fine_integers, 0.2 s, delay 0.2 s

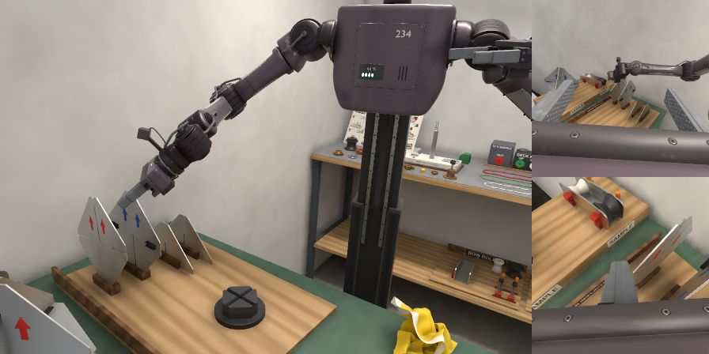R 578 -487 279, 44 -62 -65, -81 -59 1, 0. L 333 173 618, 32 -94 -7, -94 -33 3, 110. Base. Camera 1216 129 634, -87 -37 -33, -40 92 2
57756,-48693,27873,22684,-11453,10405,0,33314,17270,61801,15188,-10543,13884,11000,0,0,0

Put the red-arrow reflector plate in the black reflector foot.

56184,-51569,29244,21120,-14540,9046,2311,33331,17280,61800,15182,-10544,13890,11000,-1,-2,2
